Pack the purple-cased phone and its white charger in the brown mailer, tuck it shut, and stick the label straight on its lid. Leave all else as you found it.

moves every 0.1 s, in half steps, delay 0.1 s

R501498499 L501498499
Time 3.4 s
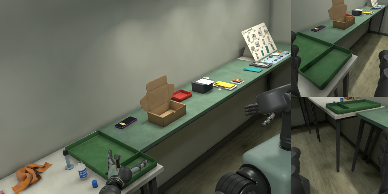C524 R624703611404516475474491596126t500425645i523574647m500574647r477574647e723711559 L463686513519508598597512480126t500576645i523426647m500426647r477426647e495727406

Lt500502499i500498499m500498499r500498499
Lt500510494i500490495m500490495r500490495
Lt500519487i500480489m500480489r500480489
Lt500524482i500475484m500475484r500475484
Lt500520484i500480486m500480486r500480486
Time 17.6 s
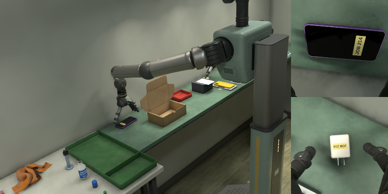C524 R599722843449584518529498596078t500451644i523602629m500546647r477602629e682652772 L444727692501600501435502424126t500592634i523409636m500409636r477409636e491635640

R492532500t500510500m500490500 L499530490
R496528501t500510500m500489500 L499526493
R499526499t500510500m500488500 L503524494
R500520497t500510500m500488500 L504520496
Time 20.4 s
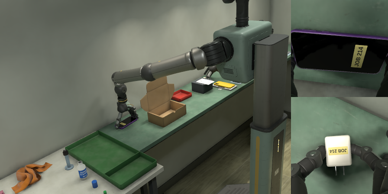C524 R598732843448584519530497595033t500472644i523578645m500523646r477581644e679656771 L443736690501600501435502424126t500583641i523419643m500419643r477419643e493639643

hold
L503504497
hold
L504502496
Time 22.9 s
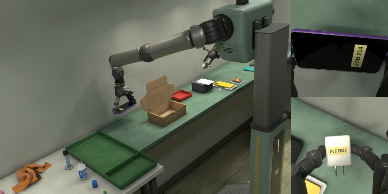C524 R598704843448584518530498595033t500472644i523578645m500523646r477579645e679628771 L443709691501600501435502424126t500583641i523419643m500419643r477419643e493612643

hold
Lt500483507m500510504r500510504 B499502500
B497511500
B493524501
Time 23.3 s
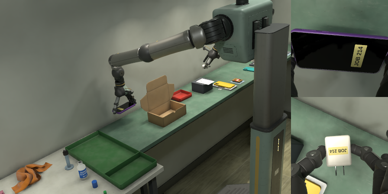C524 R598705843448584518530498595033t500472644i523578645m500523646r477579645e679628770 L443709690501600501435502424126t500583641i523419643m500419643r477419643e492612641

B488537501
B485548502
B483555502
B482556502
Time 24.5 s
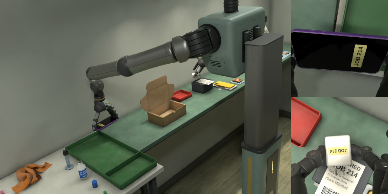C524 R572704799448584518529497596033t500472644i523578645m500523646r477579645e654628729 L419709645502600502435502424126t500583641i523420643m500420643r477419643e470612599

hold
R499492490500500500500
hold
hold
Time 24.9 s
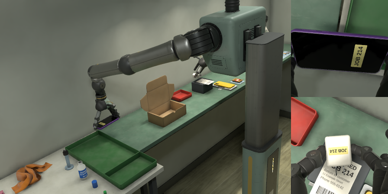C524 R573704800448584517529498596033t500472644i523577645m500523646r477578645e655628729 L419709646501600501435502424126t500583641i523420643m500420643r477419643e470612599

hold
hold
hold
R499496484 L523494495506500500500
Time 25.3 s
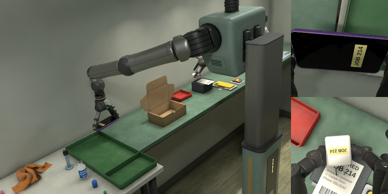C524 R572704799448584517529498596033t500472644i523577645m500523646r477578645e655628729 L419709646501600501435502424126t500583641i523420643m500420643r477419643e470612599

R498494472 L538492494511502503500
R497492465501498501500 L547490492515502505500
R495490463 L560486493521504505500
R495494463500498503500 L572486495524504505500e502522397
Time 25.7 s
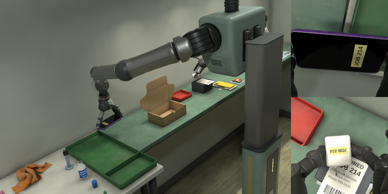C524 R571704794448583517528498596033t500472644i523577645m500523646r477578645e659629727 L427708646499599510434507425126t500583641i523420643m500420643r477419643e466615576

R496496460 L582486500527504505500e512526401
R492496447500498503500 L595484501531506507500
R491494435501498504500 L607482503532506508500
R491490429501498504500 L613482509530506505500
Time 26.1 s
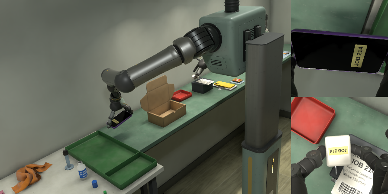C524 R570703784446582517527498596033t500472644i523577645m500523646r477578645e666629724 L446705646494595530431518430126t500583641i523420643m500420643r477420643e470618553

R491490429 L613486518525506504500
R489492430500498503500 L607490532517506503500
R488494432501496504500 L600494546510504502500
R488494432501498504500 L594494557503502500500
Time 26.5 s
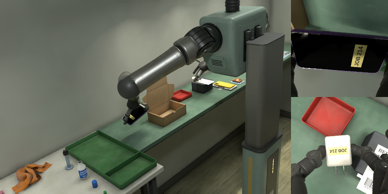C524 R567701769444581517526498597033t500472644i523577645m500523646r477578645e673629720 L469703652492589545428526436126t500583641i523420643m500420643r477420643e473621548

R491492432500498503500 L589498559496502498500
R491492429498496504500 L584498566492502500500t500484507i500510504
R489492430500496506500e517496492 L581500569487502498500e502532619
R489492430501498504500 L580500570486500497500e503516635
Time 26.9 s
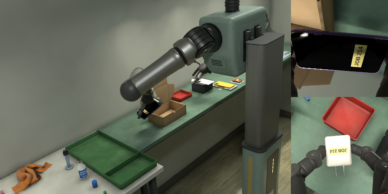C524 R564700754441579516524499597033t500472644i523577645m500523646r477578645e678628718 L488703666493591541427524436126t500583641i523420643m500420643r477420643e473630568

R491492432501498504500 L573502572483500497500e511506643
R491492429 L567504571476500495500e521492656
R489490433500498503500 L561508571472500493500e527464666
R491492440500496503500 L554512572466502493500e537440671
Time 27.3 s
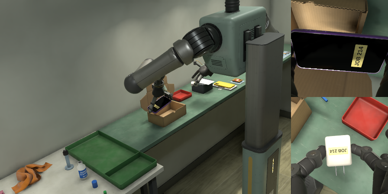C524 R562699739439578515523498597033t500472644i523577645m500523646r477578645e680629715 L504704682496596527428516433126t500583640i523420643m500420643r477420643e477628601

R493494449 L545514568466502493500e555436660
R494494456501498501500 L535510555470500495500e564448629
R494494464 L526506539479500495500e558462594
R498496477 L512500516
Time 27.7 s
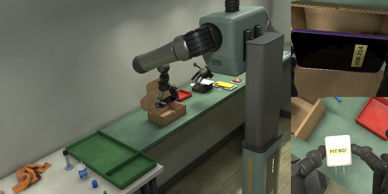C524 R560698731438577515521498598033t500472644i523577645m500523646r477578645e681630714 L512708695500600506428504431126t500583640i523420643m500420643r477420643e486618625

hold
R499496496501500501500 L499498493500500500500
hold
L501498499
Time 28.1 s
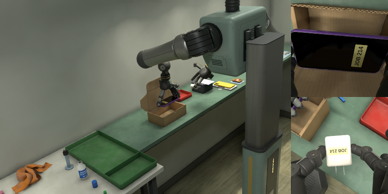C524 R560697728437577515521498598033t500472644i523577645m500523646r477578645e681630713 L513708697502600501428502431126t500583640i523420643m500420643r477420643e490616630

L499504499
L490522498e504496507
L484544498501498501500e508502509
R499498496 L487558498e515518508
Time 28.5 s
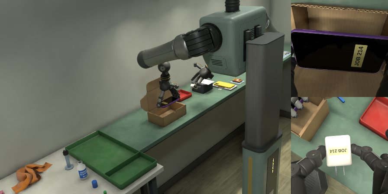C524 R560697728437576515521498598033t500472644i523577645m500523646r477578645e681630714 L513710697502600501428502431126t500583640i523420643m500420643r477420643e491616631

L494566497e524530508
L499566496
L500562497
L500548497
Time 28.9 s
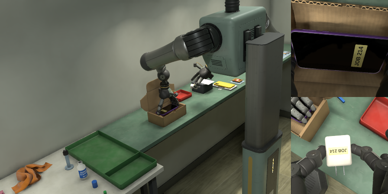C524 R560697728437576515521498598033t500472644i523577645m500523646r477578645e681630714 L511727697501600501428501430126t500583640i523420643m500420643r477420643e496623632

L500534497
L500522497
L502516496
hold
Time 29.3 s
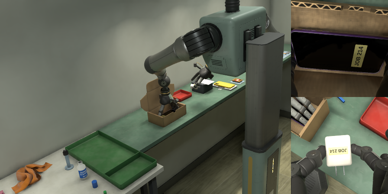C524 R560698728437576515521498598033t500472644i523577645m500523646r477578645e681630714 L511734697501600501428502430126t500583640i523420643m500420643r477420643e499626633

L500500497
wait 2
Lt500489505i500506503m500506503r500506503
Lt500498502i500501501m500501501r500501501
Lt500501500i500499500m500499500r500499500
Lt500501499i500499499m500499499r500499499
hold
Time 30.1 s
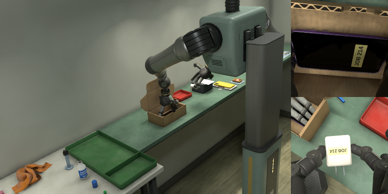C524 R560697728437576515521498598033t500472644i523577645m500523646r477578645e681630714 L511735697501600501428502430126t500586640i523419643m500419643r477419643e500626633

Lt500501499i500499499m500499499r500499499
Lt500504497i500496497m500496497r500496497
Lt500505496i500495496m500495496r500495496
Lt500504497
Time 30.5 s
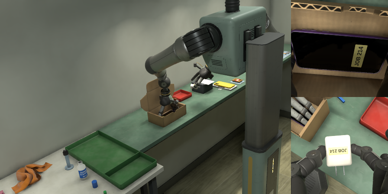C524 R560697728437576515521498598033t500472644i523577645m500523646r477578645e681630714 L511735697501600501428502430126t500588638i523416640m500416640r477416640e500626633

Lt500502499i500497498m500497498r500497498
L500492497
L502468496t500499500
L502442496
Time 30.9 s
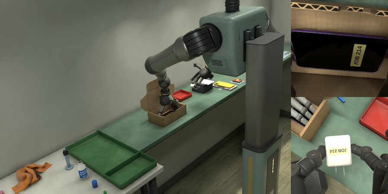C524 R560698728437576515521498598033t500472644i523577645m500523646r477578645e681630714 L511732697501600501428502430126t500590637i523413639m500413639r477413639e498625632

L500424497t500499500
R493498493 L499412496
R475500479501504499500 L499408490503500497500
R454502466500506497500 L494412476507502493500e443452463
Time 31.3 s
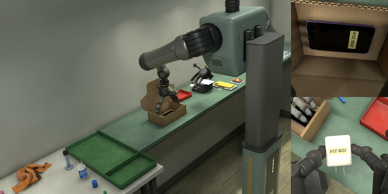C524 R558698727438577516522498597033t500472644i523577645m500523646r477578645e679633713 L511714697501600503428503430126t500589636i523413639m500413639r477413638e490617629

R432502451500508497500 L483420447519506485500e412458410
R418502442503512497500 L474432426528510480500
R411502435504512496500 L460436417535512476500
R411504435504512496500 L446438422539512474500e436502316
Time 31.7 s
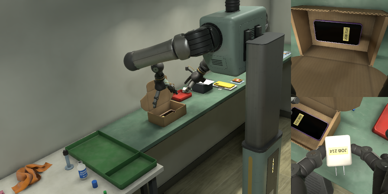C524 R541699716441578521530496595033t500472644i523577645m500523646r477578645e662649708 L506698684515597521426525438126t500589636i523413639m500413638r477413638e470611601

R413504439503512497500e403574446 L428446438539512474500
R413504439501512499500e404570433 L412452453539512474500
R417506441502514496500e404542459 L405458463539512474500
R418508442502514496500e400512496 L408464466536510477500
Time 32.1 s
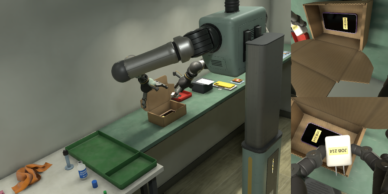C524 R522701703446579528539494592033t500472644i523577645m500523646r477578645e641663698 L488687673535582545429555456126t500589636i523413638m500413638r477413638e465609568

R425520450503512497500e405496513 L426472474529508484500
R438538460502508496500e418494509 L448480483520506489500
R464556476499504496500e443494501 L476488492510502493500
R486568488497502494500e468498498 L497494497503500497500
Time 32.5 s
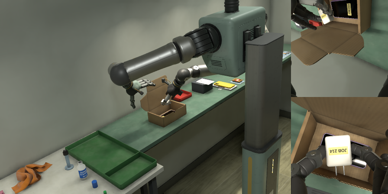C524 R508709694451581532545492589033t500472644i523577645m500523646r477578645e624661699 L476683669545570556433568469126t500589636i523413639m500413638r477413638e466608560

R502574496497502494500
R504570499496500496500
R503554500497500497500
R503538500 L503500500
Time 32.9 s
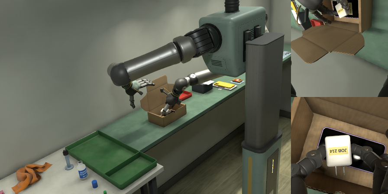C524 R507724693454584530545492589033t500472644i523577645m500523646r477578645e621662698 L476683669545570556433568469126t500589636i523413639m500413638r477413638e466608559

R503526500
R504520499
hold
hold
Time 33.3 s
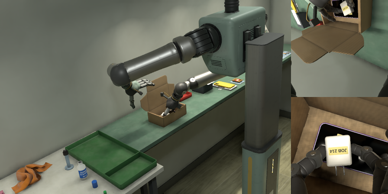C524 R507728693454584530545492589033t500472644i523577645m500523646r477578645e620662697 L476683669545570556433568469126t500589636i523413639m500413638r477413638e466609560

R503498500
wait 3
L501498501
L503498503
hold
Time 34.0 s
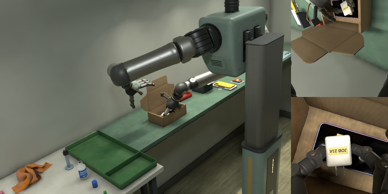C524 R507728693454584530545492589033t500472644i523577645m500523646r477578645e620662697 L476683669545570556433568469126t500589636i523413639m500413638r477413638e466609560

hold
hold
Re493492510
Re488486517
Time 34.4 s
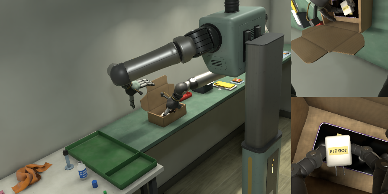C524 R508729693454584530545492589033t500472644i523577645m500523646r477578645e620662698 L476683669545570556433568469126t500589636i523413639m500413638r477413638e466609560

Re487484521
Rt500515495m500479493 Lt500498501i500503502m500503502r500503502
R503500500t500501500m500499500 Lt500495504i500507505m500507505r500507505
Rt500499500m500501500 Lt500491506i500510506m500510506r500510506
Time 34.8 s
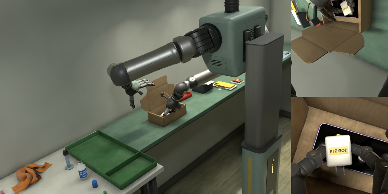C524 R507729693454584530545492589034t500472644i523577645m500524647r477578645e618659701 L476683670545570556433568469126t500588637i523415640m500415640r477415640e466609560

Rt500499500 Lt500490507i500512507m500512507r500512507
R503498500t500499500m500499499 Lt500489506i500512505m500512505r500512505
Rt500499500i500502499m500500499r500502499 Lt500489504i500511503m500511503r500511503
Rt500495500i500505498m500505500r500505498 Lt500489502i500510501m500510501r500510501
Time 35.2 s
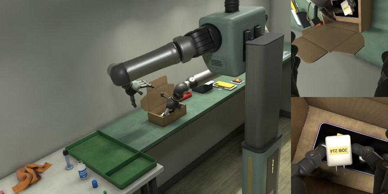C524 R507729693454584530545492589038t500470645i523577645m500526647r477578645e618660701 L476683669545570556433568469126t500577644i523429647m500429647r477429647e466609560

Rt500490500i500514493m500511500r500513493 Lt500493501i500510500m500510500r500510500
Rt500487500i500515492m500514500r500514492 Li500510500m500510500r500510500
Rt500487500i500514492m500513500r500513492 Lt500497500i500511500m500511500r500511500
Rt500488500i500512491m500512500r500513491 Lt500494500i500511500m500511500r500511500
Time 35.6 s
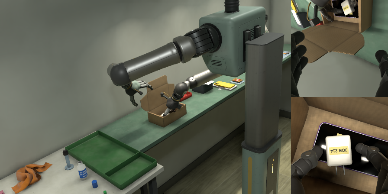C524 R507729693454584530545492589061t500459645i523592637m500538647r477591638e618660701 L476683669545570556433568469111t500570645i523441647m500441647r477441647e466609560

Rt500489500i500509493m500510500r500510492 Lt500490500i500511500m500511500r500511500
Rt500493500i500507494r500507494 Lt500489500i500504500m500504500r500504500
Rr500503497 Lt500489500i500504500m500504500r500504500
Rt500499500r500502498 Lt500490500
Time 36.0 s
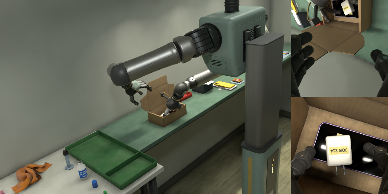C524 R507729693454584530545492589079t500450645i523601630m500547647r477599633e618660701 L476683669545570556433568469093t500560646i523450647m500450647r477450647e466609560

Lt500494500i500500499m500500499r500500499
Lt500494500i500505500m500505500r500505500
Lt500500499i500501500m500501500r500501500
Rr500503498 Lt500498499
Lt500497500i500501500m500501500r500501500
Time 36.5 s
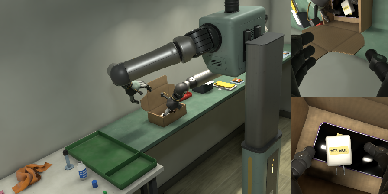C524 R507729693454584530545492589080t500450645i523602629m500548647r477598633e618660701 L476683669545570556433568469082t500553645i523453647m500453647r477453647e466609560

Rr500504496 Lt500487500i500506500m500506500r500506500
Rr500503497 Lt500499500i500499500m500499500r500499500
R503496500 Lt500499500
R503494500 Lt500503500
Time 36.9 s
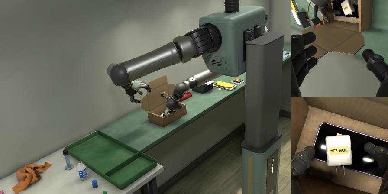C524 R507729693454584530545492589080t500450645i523602629m500548647r477601630e618660701 L476683669545570556433568469075t500547645i523455647m500455647r477455647e466609560

R506482497e500496506
R510464493500500503500
R513442490501500504500
R515426486501500504500
